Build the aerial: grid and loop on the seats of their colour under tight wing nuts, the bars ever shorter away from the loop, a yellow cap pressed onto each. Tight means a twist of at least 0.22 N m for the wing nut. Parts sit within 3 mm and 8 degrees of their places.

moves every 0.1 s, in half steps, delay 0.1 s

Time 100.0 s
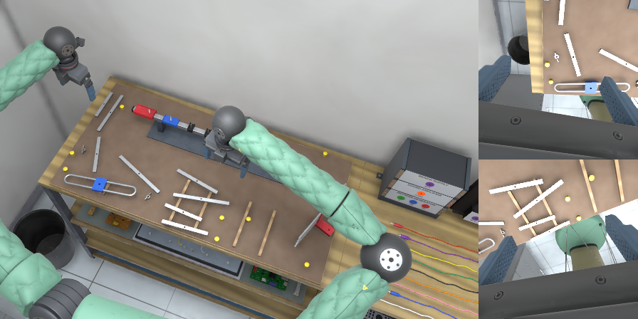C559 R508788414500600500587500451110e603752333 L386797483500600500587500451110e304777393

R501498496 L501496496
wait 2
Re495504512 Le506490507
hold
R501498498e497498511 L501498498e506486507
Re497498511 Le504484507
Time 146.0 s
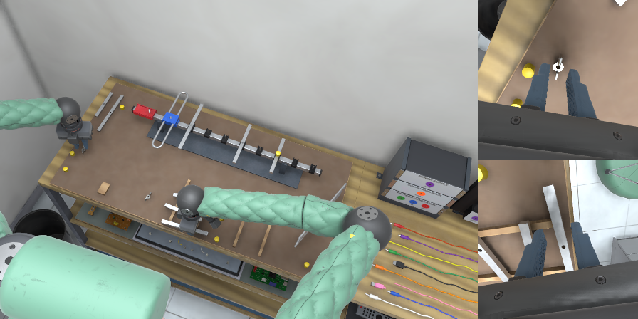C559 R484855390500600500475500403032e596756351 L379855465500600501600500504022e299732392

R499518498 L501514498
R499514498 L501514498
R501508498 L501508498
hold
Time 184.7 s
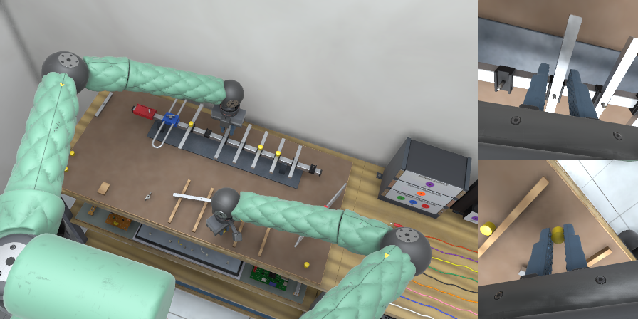C559 R512848391500600500423500436015e615746334 L510838478500600500594500467024e398732444

R571446564500506500500e517456489 L499482498
R572450568500506500500 L488466501
R575454570499506498500 L471452509
R574460568499506498500e501492498 L449448517500500500508e468482497
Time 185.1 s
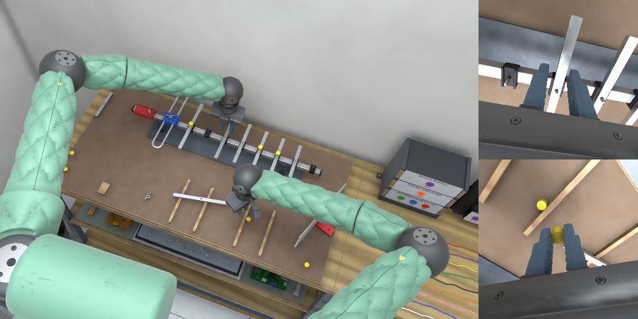C559 R528838406500600500420499440015e619737331 L508832479500600500594500467024e393730444

R572462568502506499500e503484497 L426454526e453482497
R574466568502506499500e502482499 L410466533e442490494
R575466572502506499500e497490505 L402478535e441500490
R578468573500506500500e494498508 L403484537e445502491
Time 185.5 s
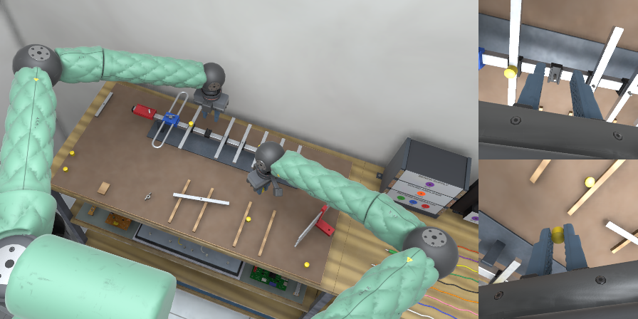C559 R544831421500600500418500443015e621733330 L490825486501600500594499467032e378725442

R580474572500506500500e489504514 L401492538
R577480571502506499500e483504522 L404494535
R580482572502506499500 L400496536
R574486568502506499500 L398498536
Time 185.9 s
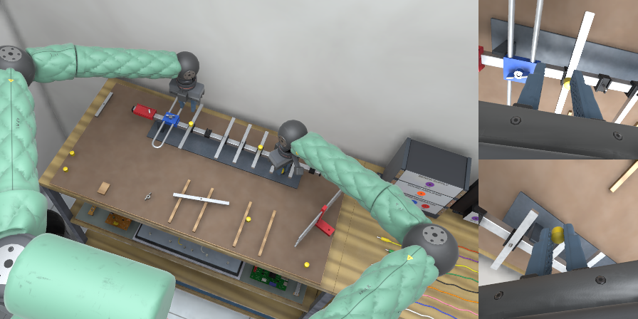C559 R561826438500600500415500447015e619731331 L469824495501600500594499467032e362725437

R563498558 L400502536
R546506543501504498500 L402506535e467508489
R530512524 L401508538
R513510509 L403506537
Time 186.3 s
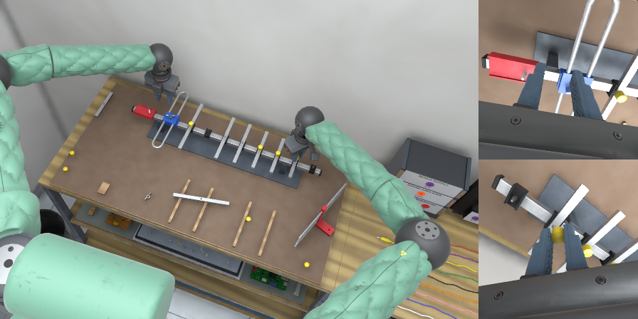C559 R571828448500600500414500449015e617734334 L447827503500600499594499467032e350726432

R504504501 L404506535
L400512536e483514492
L402516535
L404518537
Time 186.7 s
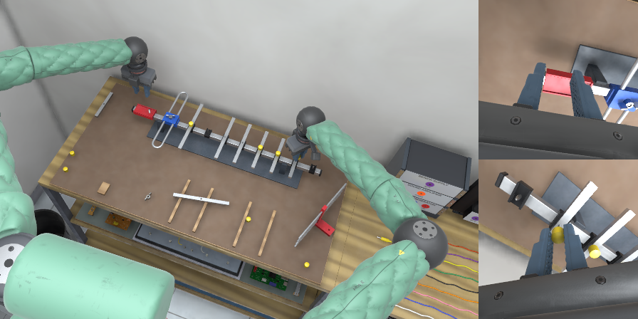C559 R571828448500600500414501449015e617734335 L426829511501600499594499467032e340727428

L404524535
L406528536e502520501
L408534534e507522504
L413542532e515526508
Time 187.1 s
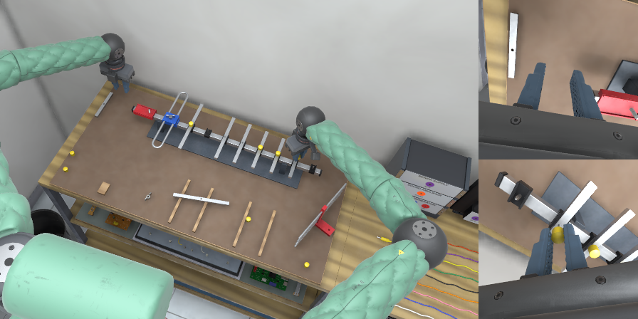C559 R571829448501600500414501449015e617734335 L406837520500600499594499467032e335730425

L423556527
L439564520
L460568512
L479556506
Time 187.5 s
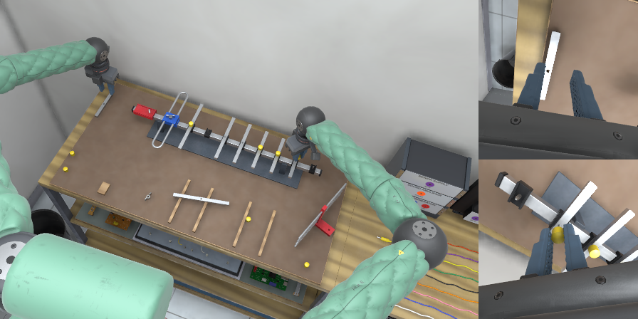C559 R571829448501600500414501449015e617734335 L392851525501600499594499467032e336737425

L492536500
R501496496 L499516496
L501502496
hold
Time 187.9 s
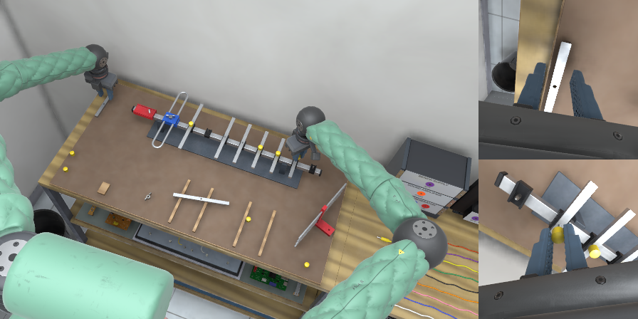C559 R571829448500600500414501449015e617734334 L391856525500600499594499467032e338739425

hold
hold
R500504500501500502500 L501502498501502502500
R499508502 L503508497
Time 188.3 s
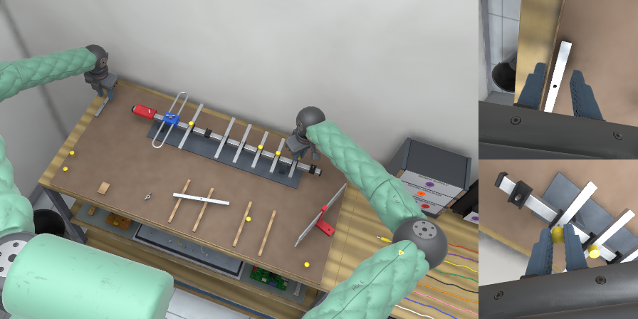C559 R571829448500600500414500449015e617735335 L391857525500600500594500467032e338740426

R496510501 L503514497e537514518
R496510501 L501514498e534516515
R499512498 L501510498
R501510498 L498506494
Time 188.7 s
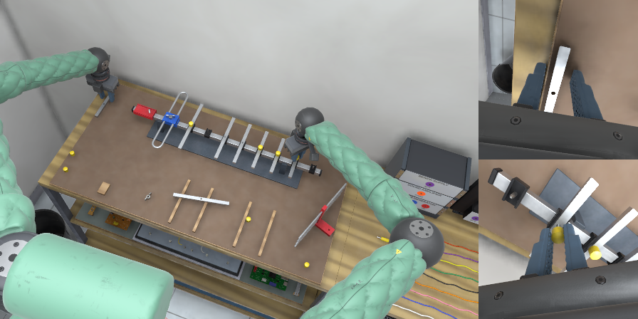C559 R571832449500600500414500449015e616737336 L392861525500600500594500466032e340741427

R501508496
R501508496 L499496496500500500468
R501510498
R501510498
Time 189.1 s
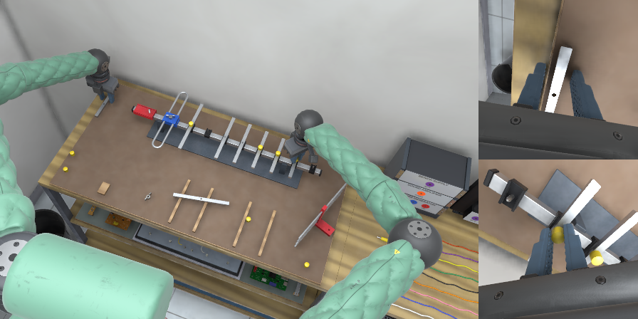C559 R571835449500600500414500449015e615738336 L391861525500600499594500466011e340741426

R501506498
L501494498
hold
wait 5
R501498496500500500512 L503484495
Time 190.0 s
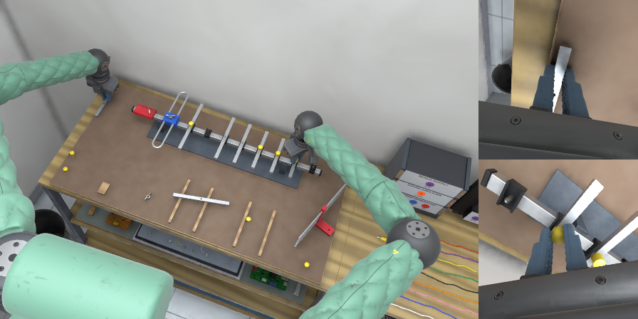C559 R571835449500600500414500449015e615739336 L392861525500600499594500466011e340741427

L505468494
L512446492
L524428489
L544418481e511472507
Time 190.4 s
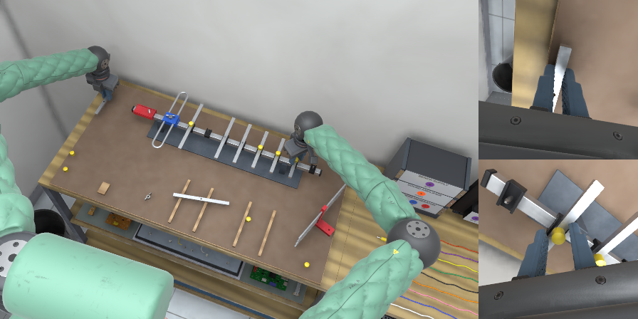C559 R571836449500600500414500449027e615739336 L393854525500600500594500466011e337737425

L563418473e518470511
R501486498 L580424468e525476515
R501474496 L587438464e533488519
R506460484 L593448462e540490523
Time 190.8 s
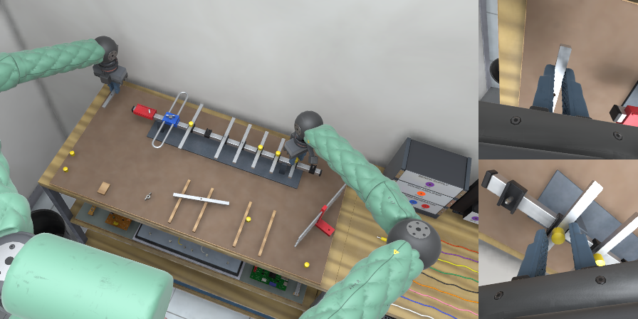C559 R571834449500600500414500449027e616737336 L408838519500600500594500466011e337730426

R511450467500498500509 L595454461e548492528
R521452437 L599460460e552492528
R528462412500496500500 L600466458e554496528
R534472398500496500500 L602468457e562500532
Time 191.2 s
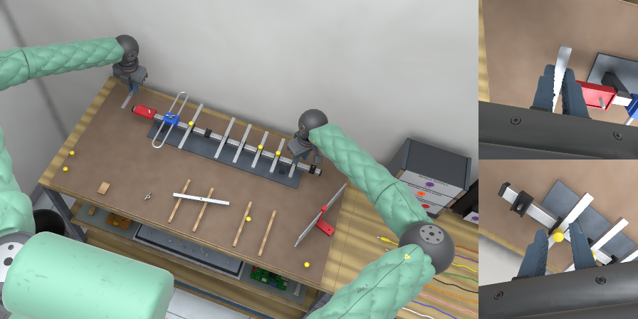C559 R574825440500600500414500448036e624731325 L428830512499600500594500466011e343727429

R536480396498494501500e544488431 L604470457e567498530
R536488396498494501500e541490427 L603476459e572500533
R534492396e539492426 L601478462e573500535
R535500392500496500500 L603484459e578500531
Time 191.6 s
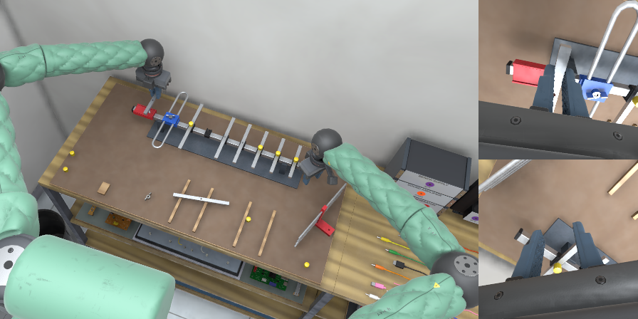C559 R581822419500600500417500445036e635727306 L450824503499600500594500466011e354725434

R537500393500494500500 L604484457e580504531
R537502393498494501500 L606484456e586504529
R535506394498496501500 L604486457e588506528
R535510394498496501500 L603488459e591506525
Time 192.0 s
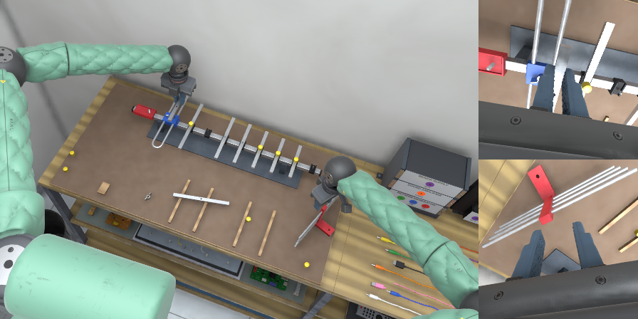C559 R589823396500600500419500442036e642726285 L472822495499600500594500466011e367724439

R535512394500494500500 L605490459e592506523
R534516396500494500500 L603492459e598506521
R533516394500496500500 L604492457e599510519
R534518396500496500500 L603492459e598512515
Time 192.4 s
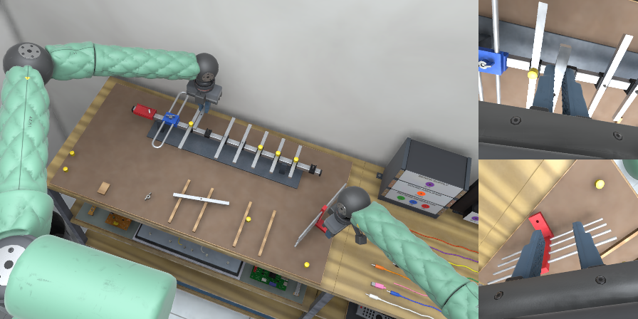C559 R597826374500600501421500439036e647727262 L495821486499600500594500466011e384723443

R533524400500496500500 L601496460e601512512
R533532401498496501500 L603496459e605512509
R528536406498496501500 L599498460e602518505
R523538422499496498500 L599500460e605518502
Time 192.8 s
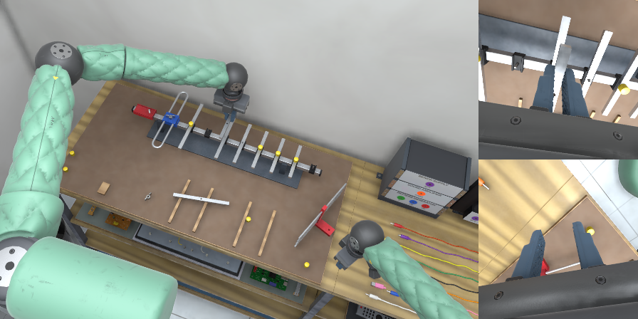C559 R604832353499600501423500437036e647729241 L517820478499600500594501466011e403724445

R517542439499496498500 L601504460e610516499
R508536464e499512490 L601504460e610520492
R502524485e500512508 L601504460e611522488
R499510496 L599504460e610522484
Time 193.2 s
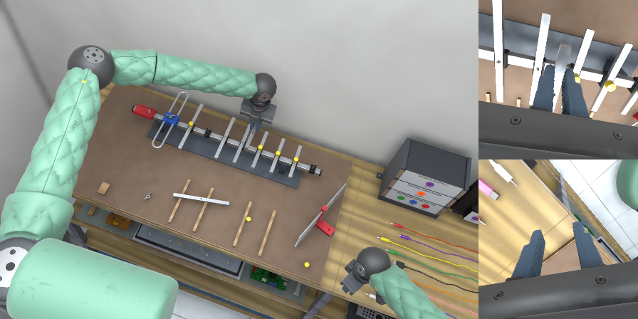C559 R608841342500600500424500435036e646732234 L539821469499600499594501466011e423726444

L603504459e615524479
L599506460e613532475
L598508458501500498500e614534470
L598512458e614534464
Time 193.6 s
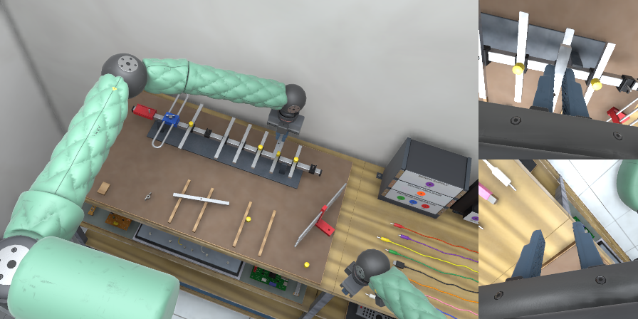C559 R608842341500600500424500435036e646732233 L561823461499600499594501466011e444730439

L599512460e615532458
L585518464e604542457
L569520471e592540458
L544518481
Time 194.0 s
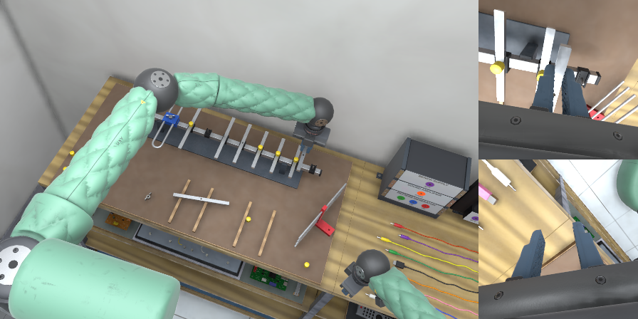C559 R608842341500600500424500435036e646732234 L582827453500600499594500466011e462734432

L520512490
L505506496
hold
hold
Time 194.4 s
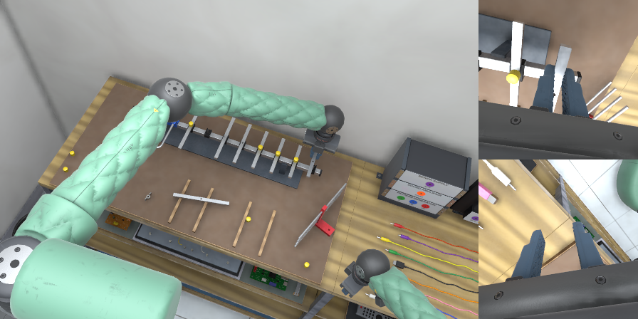C559 R608842342500600500424500435036e646732234 L587830451500600500594500466011e466736431

hold
hold
hold
R496498499 L496498499
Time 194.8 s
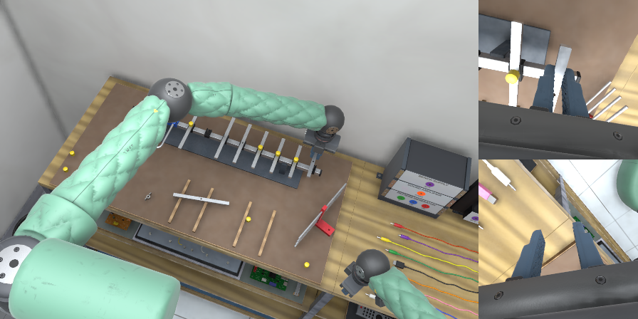C559 R608842341500600500424500435036e646732234 L587830451500600500594500466011e466736430

R494496502 L492498502
R494496502
hold
hold
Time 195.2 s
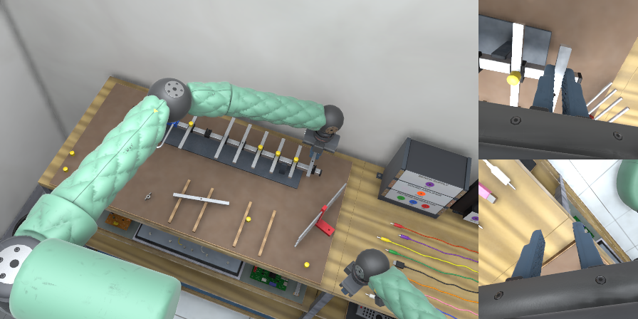C559 R607842342500600500424500435036e646732234 L586830451500600500594500466011e465736431

hold
L503498495
L506500492
L508502491
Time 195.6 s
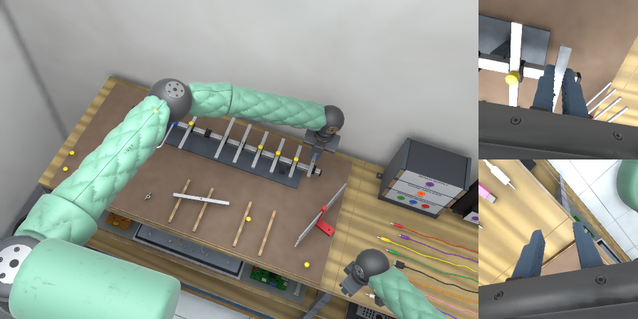C559 R608842342500600500424500435036e646732234 L587831450500600500594500466011e466737430

L507504494500498500500
L501506498
L498508501
L496510499
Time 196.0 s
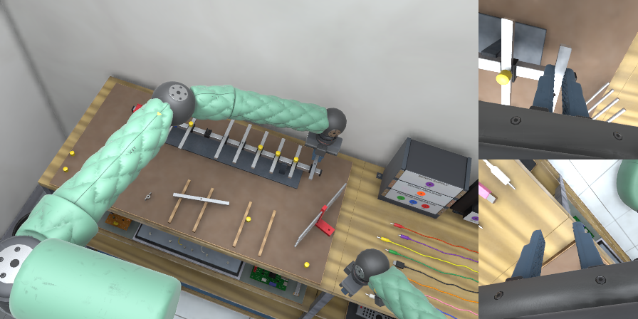C559 R608842342500600500424500435036e646732234 L589833450500600500594500467011e468738429

L496514499
L496518499
L496520499
L497512497
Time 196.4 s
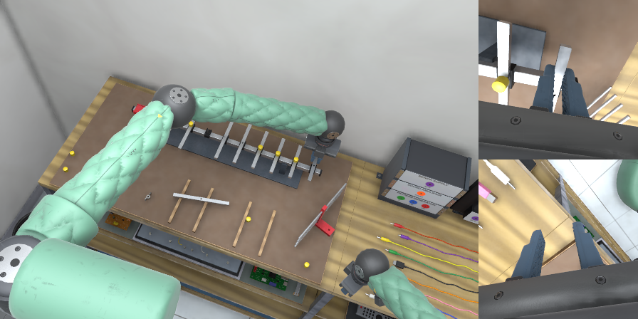C559 R607842342500600500424500435036e646732234 L588837450500600500594500467011e468741429

L501500498
L501498498
hold
L498496499
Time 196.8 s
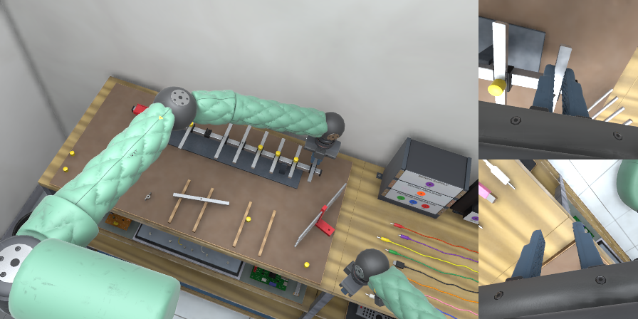C559 R607842342500600500424500435036e646732234 L589838450500600500594500467011e469742428

L495500497e523510487
hold
L496498499
hold
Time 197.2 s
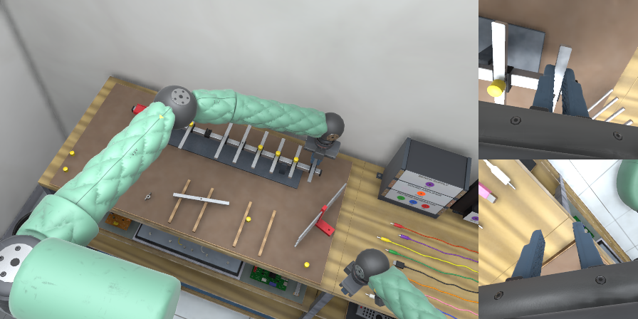C559 R608842342500600500424500435036e646732234 L589838450500600500594500467011e469741428

hold
L498496499500500500513
hold
hold
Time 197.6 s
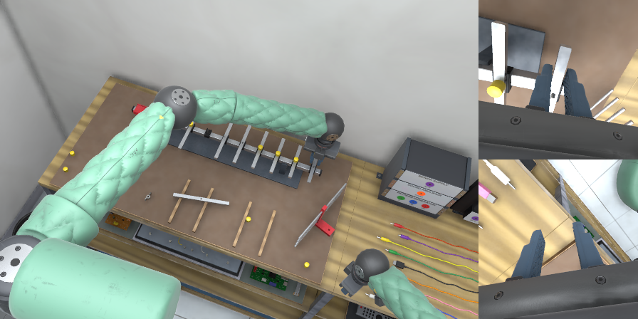C559 R607842342500600500424500435036e646732234 L589838450500600500594500467024e469741428

hold
L496494499
L496486499
L497476497
L498462486500504500500
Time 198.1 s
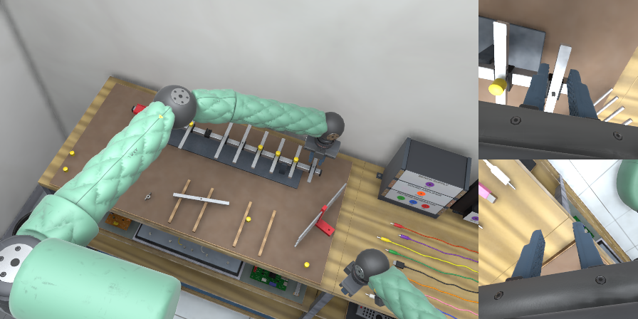C559 R608842342500600500424500435036e646732234 L589836450500600500594500467024e469740429

L499454469500508500512
L501456441500514500500
L502466416500518500500e519488492
L503478397500522500500e520488490
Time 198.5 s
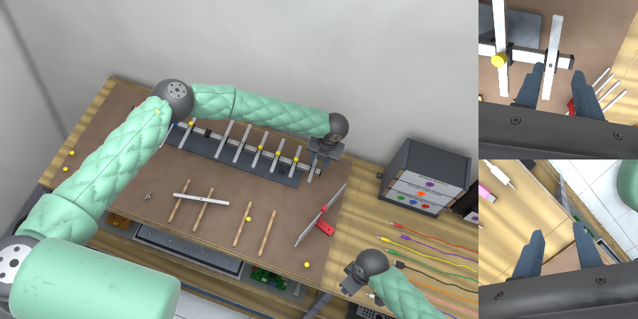C559 R607842342500600500424500435036e646732234 L589828438500600500591500458036e467734430

L504486393500524500500e523494487
L504492393498524501500e531506485
L505498396498524501500e532512482
L503502405500522500500e532516482
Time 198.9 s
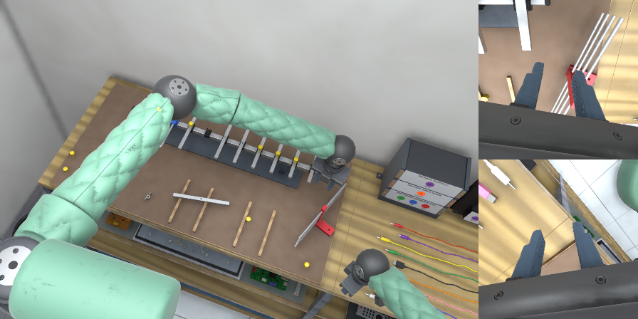C559 R607842342500600500424500435036e646733234 L591827416499600500582500443036e470732429

L502498422499518498500e528508483
L499502446498512501500
L499498469500506500500
L497500484500502500500
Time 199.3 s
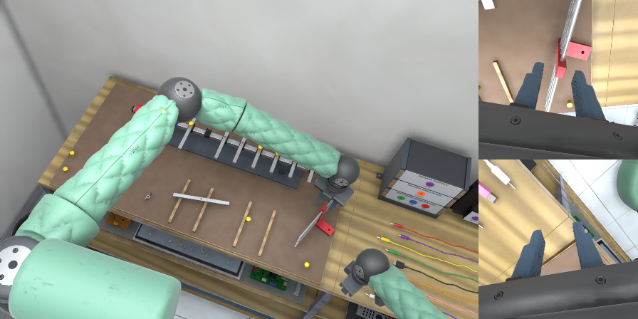C559 R607842342500600500424500435036e646732235 L591828404500600500576500435036e473731427

hold
hold
hold
L498506499
L498514499
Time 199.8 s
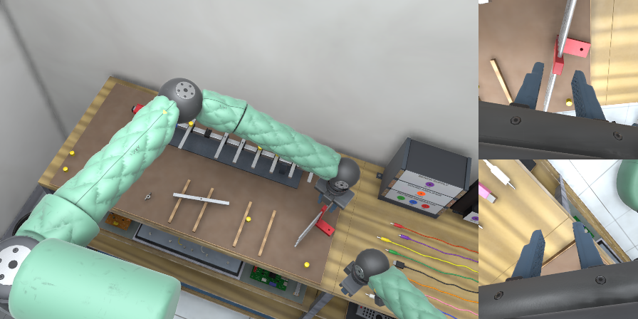C559 R607842342500600500424500435036e646732234 L592828403500600500576500435036e473732427

L496526499499502498500
L496532499
L496534499
L498530499e521526486
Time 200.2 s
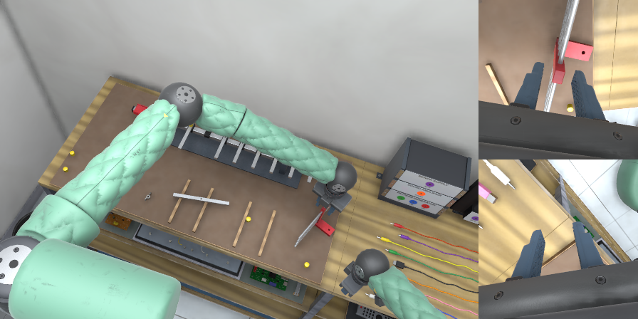C559 R607842342500600500424500435036e646732234 L591835403500600499575499434036e473737426

L498522499e521522487
L498512499
hold
hold
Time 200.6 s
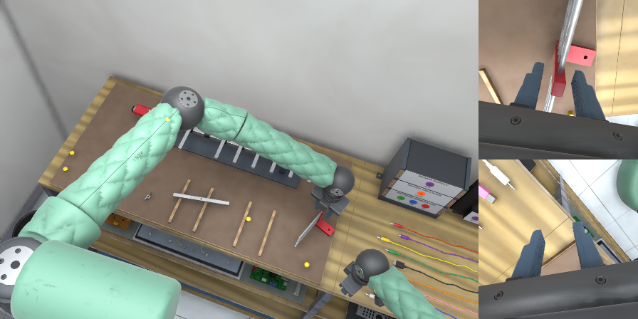C559 R608842342500600500424500435036e646733234 L592839403500600499575499434036e474738426

L496498499500500500464
hold
hold
hold
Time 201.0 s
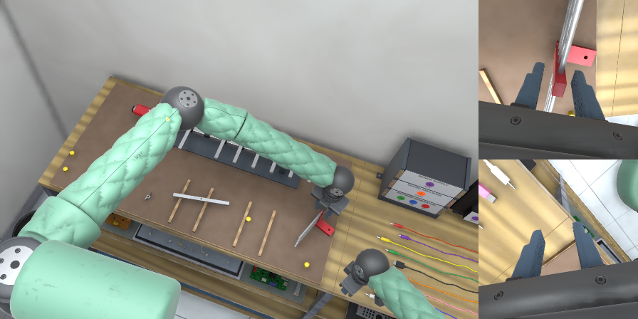C559 R607842342500600500424500435036e646733234 L591839403500600499575499434013e474738426

hold
hold
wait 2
R492492502 L498486499
R486488508e503494524 L496470499
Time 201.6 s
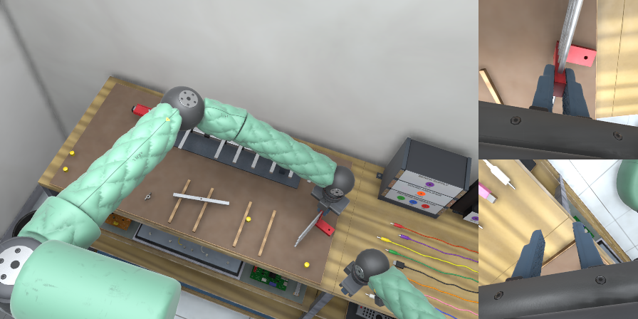C559 R607842342500600500424500435036e646733234 L591839403500600499575500434011e474738426

R470496519 L487448506
R453508533 L476428511500498500500
R438522543 L459418523500496500500
R430528552e499524602 L445414533500496500500e455454526
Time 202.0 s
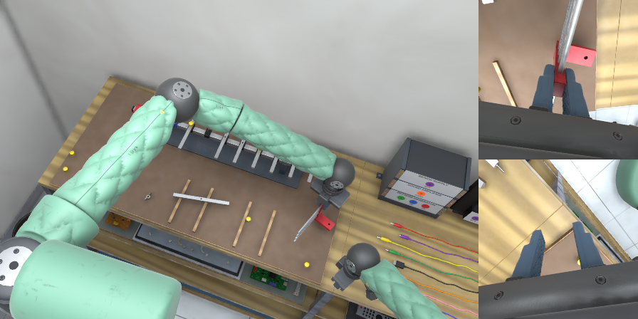C559 R599843349500600500424500435036e647734245 L587826405500600500576500435011e468730430

R427538555e496526607 L431422541500496500500e441456528
R429540555e492530607 L422428546500496500500e434460530
R436536546e489530591 L414440548500494500500
R448528536 L413444551500494500500
